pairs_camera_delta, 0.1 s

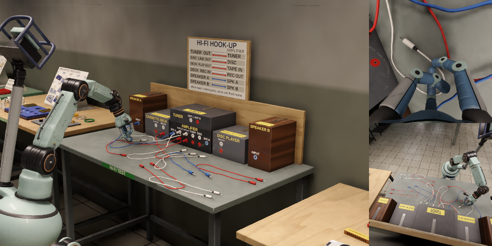R -291 88 2675, 43 88 19, -90 40 19, 18, tips 0 28 100, 11 5 143, -8 8 141. Base. Camera 745, 0 -97 -24

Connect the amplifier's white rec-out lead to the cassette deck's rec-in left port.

position x=-1 y=+4 z=+1 rotation rx=-0.1 ry=+0.0 rz=+0.2 grip=+24 thumb thumb_x=+0 thumb_y=+0 thumb_z=+0 index index_x=+10 index_y=+19 index_z=+5 middle middle_x=-14 middle_y=+10 middle_z=+6 | base forward=+0 left=+0 turn_left=+0.0
